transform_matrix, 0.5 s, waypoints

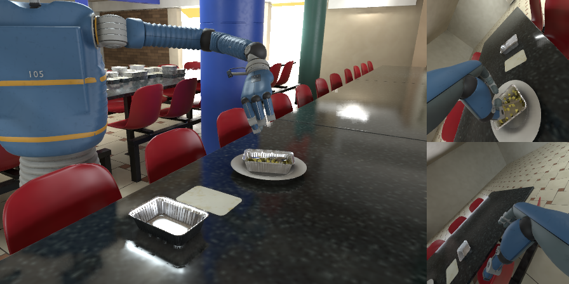R 656 -53 1016, 11 87 -47, 96 -21 -16, 154, tips 26 -17 196, 37 167 199, 7 168 200, -22 168 194. L 483 811 901, 18 21 -96, -90 43 -7, 7, tips 30 -52 176, 32 -99 178, 11 -70 120, -18 -64 107. Camera 1534 434 1228, -93 18 -31, 19 98 0
right matrix: 0.245 0.963 0.113 0.656 0.438 -0.214 0.873 -0.053 0.865 -0.164 -0.474 1.016; gripper: 0.154; thumb: 0.026 -0.017 0.196; index: 0.037 0.167 0.199; middle: 0.007 0.168 0.200; ring: -0.022 0.168 0.194
left matrix: -0.401 -0.899 0.178 0.483 -0.878 0.432 0.205 0.811 -0.262 -0.074 -0.962 0.901; gripper: 0.007; thumb: 0.030 -0.052 0.176; index: 0.032 -0.099 0.178; middle: 0.011 -0.070 0.120; ring: -0.018 -0.064 0.107

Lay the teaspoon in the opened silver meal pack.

right matrix: 0.245 0.962 0.116 0.655 0.437 -0.216 0.873 -0.054 0.865 -0.164 -0.474 1.016
left matrix: -0.312 -0.908 0.281 0.422 -0.815 0.407 0.412 0.742 -0.488 -0.100 -0.867 0.967; thumb: 0.030 -0.051 0.176; index: 0.031 -0.099 0.178; middle: 0.010 -0.070 0.120
